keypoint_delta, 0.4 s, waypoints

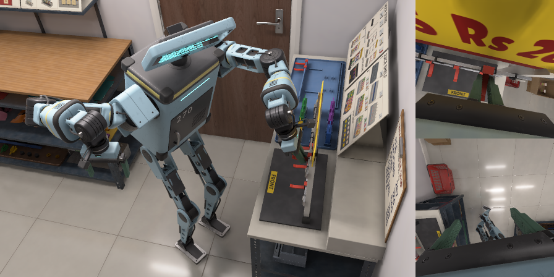R -421 1013 898, -1 100 0, -99 -1 10, 110. L 226 1149 1028, 41 90 -11, -26 0 -97, 13. Base. Camera 1448, -7 70 71, 100 10 0

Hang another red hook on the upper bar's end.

R500500500 L500503500504499512497499488 B500500500
